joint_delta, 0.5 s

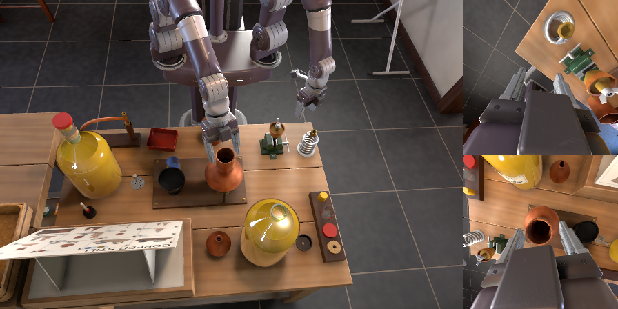R joints -20 21 11 88 1 39 -1, 535 -14 965, 33 13 -93, 35 -94 -1, 74. L joints 30 -3 33 121 0 27 0, 293 321 847, 2 1 -100, 50 -86 0, 60. Torso joints 591. Base. Camera 1039 -84 1813, -50 9 -86, 9 99 6

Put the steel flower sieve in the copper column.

R593373557585494541510500 L303442442647501432498500 T502 B500500500
